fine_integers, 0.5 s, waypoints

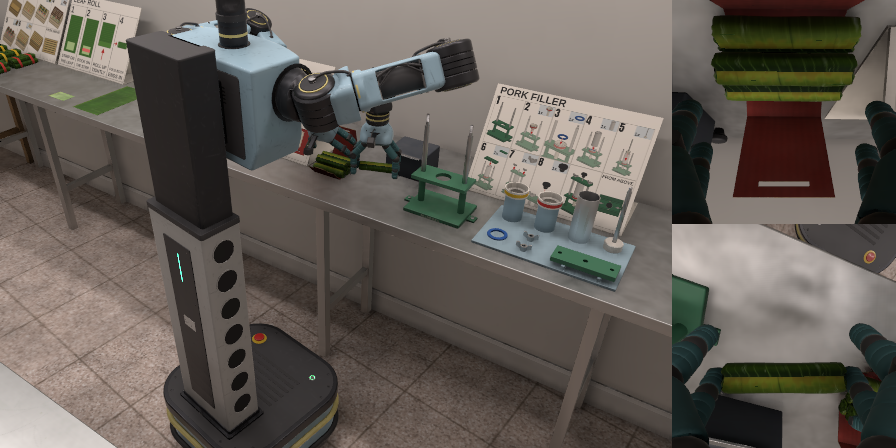R 369 -145 876, -1 0 -100, -50 87 0, 93, tips 19 -55 131, 19 55 131, -19 54 131, -19 -55 131. L 418 49 863, 63 11 -77, -17 98 0, 112, tips 19 66 131, 19 -66 131, -19 -66 131, -19 66 131. Base. Camera -738 -1045 1639, 61 57 -55, 69 -73 0
36933,-14484,87590,8085,-30288,-25,9342,1858,-5474,13128,1857,5488,13122,-1857,5395,13126,-1857,-5453,13111,41840,4896,86289,-2115,24359,819,11170,1867,6610,13086,1857,-6634,13091,-1857,-6570,13128,-1857,6638,13118,0,0,0

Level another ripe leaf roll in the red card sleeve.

36963,-14461,87598,8087,-30292,-27,9295,1858,-5419,13120,1857,5528,13091,-1857,4964,13203,-1857,-5049,13190,43932,5190,83150,-2079,24389,765,11170,1863,6565,13150,1857,-6625,13098,-1857,-6610,13140,-1857,6614,13128,-2,11,0
